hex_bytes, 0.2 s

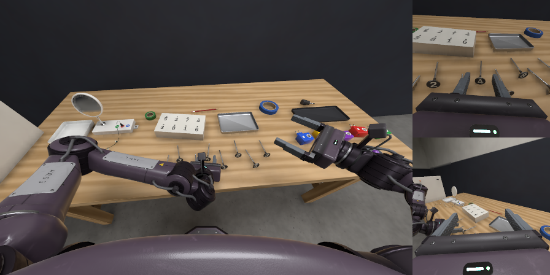R 244 304 277, -74 7 67, 67 -5 74, 110. L 3 506 300, 9 49 87, 99 0 -10, 50. Camera 570, 0 78 63, 100 0 0

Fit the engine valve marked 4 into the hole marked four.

8008008008008008000007DE7FD8198008008008A9
